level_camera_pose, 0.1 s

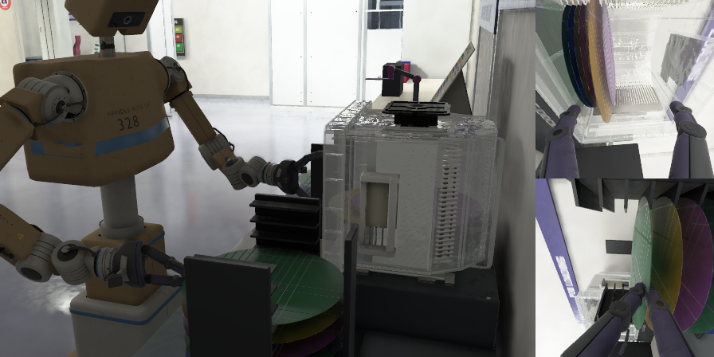R -147 441 914, 99 -1 -11, 1 100 0, 0, tips 0 23 143, 0 34 158. L 134 400 1285, 77 -5 -64, -4 -100 3, 126, tips 0 75 146, 0 -74 147. Base. Camera 1455, -1 29 96, 100 2 0
R463610478599499489501600500000t500500500i500500500 L533600571577495436496400503126t500500500i500500500 B500500500

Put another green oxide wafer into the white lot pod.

R462610479599498489502600500000t500535466i500445486 L530597570576494435496400504126
